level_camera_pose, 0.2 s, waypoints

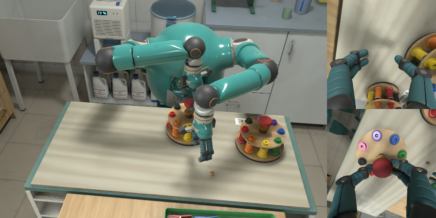R 107 769 925, 0 100 0, 55 0 -83, 37, tips 0 -27 145, 12 27 146, -12 27 146. L 132 831 746, 0 100 0, -30 0 96, 60, tips 0 39 145, 12 -38 146, -12 -38 146. Base. Camera 920, 1 65 76, 100 -1 0
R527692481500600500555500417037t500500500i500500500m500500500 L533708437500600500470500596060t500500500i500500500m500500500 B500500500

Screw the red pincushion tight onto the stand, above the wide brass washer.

R527693482500600500555500417022t500523492i500482495m500481495
